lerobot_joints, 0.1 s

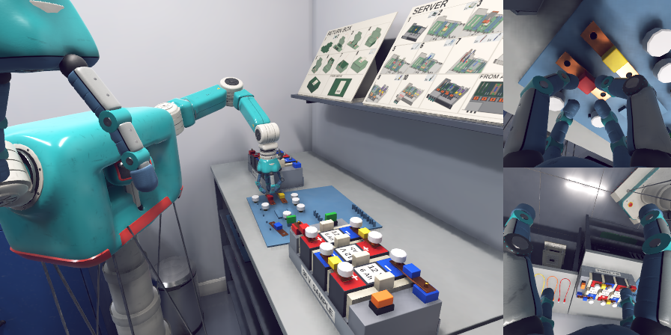R joints 122 88 -87 89 -61 115 121, 388 -418 1275, -1 0 -100, 0 100 0, 126, tips 0 -73 123, 72 0 123, 0 72 123, -72 0 123. L joints 86 86 -102 122 -90 63 77, 367 372 914, 0 1 -100, 90 44 0, 29, tips 0 21 123, 21 0 123, 0 -22 123, -21 0 123. Torso joints 461. Base. Camera 587 -578 1341, -27 91 -32, 96 27 -7
{"right_j1.pos": 121.6, "right_j2.pos": 88.1, "right_j3.pos": -86.5, "right_j4.pos": 89.0, "right_j5.pos": -61.4, "right_j6.pos": 114.9, "right_j7.pos": 120.6, "right_grip.pos": 100, "right_thumb_x.pos": 0.0, "right_thumb_y.pos": -72.6, "right_thumb_z.pos": 123.2, "right_index_x.pos": 72.4, "right_index_y.pos": 0.0, "right_index_z.pos": 123.3, "right_middle_x.pos": 0.0, "right_middle_y.pos": 72.4, "right_middle_z.pos": 123.3, "right_ring_x.pos": -72.4, "right_ring_y.pos": 0.0, "right_ring_z.pos": 123.3, "left_j1.pos": 85.7, "left_j2.pos": 86.3, "left_j3.pos": -102.4, "left_j4.pos": 122.1, "left_j5.pos": -90.4, "left_j6.pos": 62.9, "left_j7.pos": 77.3, "left_grip.pos": 23, "left_thumb_x.pos": 0.0, "left_thumb_y.pos": 20.8, "left_thumb_z.pos": 122.9, "left_index_x.pos": 21.4, "left_index_y.pos": 0.0, "left_index_z.pos": 123.4, "left_middle_x.pos": 0.0, "left_middle_y.pos": -21.7, "left_middle_z.pos": 123.0, "left_ring_x.pos": -21.0, "left_ring_y.pos": 0.0, "left_ring_z.pos": 122.9, "t1.pos": 461.2, "forward.pos": 0.0, "left.pos": 0.0, "turn_left.pos": 0.0}

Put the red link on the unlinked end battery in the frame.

{"right_j1.pos": 121.6, "right_j2.pos": 88.1, "right_j3.pos": -86.5, "right_j4.pos": 89.0, "right_j5.pos": -61.4, "right_j6.pos": 114.9, "right_j7.pos": 120.6, "right_grip.pos": 100, "right_thumb_x.pos": 0.0, "right_thumb_y.pos": -72.5, "right_thumb_z.pos": 123.2, "right_index_x.pos": 72.3, "right_index_y.pos": 0.0, "right_index_z.pos": 123.3, "right_middle_x.pos": 0.0, "right_middle_y.pos": 72.3, "right_middle_z.pos": 123.3, "right_ring_x.pos": -72.3, "right_ring_y.pos": 0.0, "right_ring_z.pos": 123.3, "left_j1.pos": 84.0, "left_j2.pos": 85.4, "left_j3.pos": -102.9, "left_j4.pos": 121.8, "left_j5.pos": -92.2, "left_j6.pos": 61.4, "left_j7.pos": 78.1, "left_grip.pos": 23, "left_thumb_x.pos": 0.0, "left_thumb_y.pos": 20.4, "left_thumb_z.pos": 123.0, "left_index_x.pos": 20.6, "left_index_y.pos": 0.0, "left_index_z.pos": 123.3, "left_middle_x.pos": 0.0, "left_middle_y.pos": -21.8, "left_middle_z.pos": 123.0, "left_ring_x.pos": -21.1, "left_ring_y.pos": 0.0, "left_ring_z.pos": 122.9, "t1.pos": 461.2, "forward.pos": 0.2, "left.pos": 0.0, "turn_left.pos": 0.0}
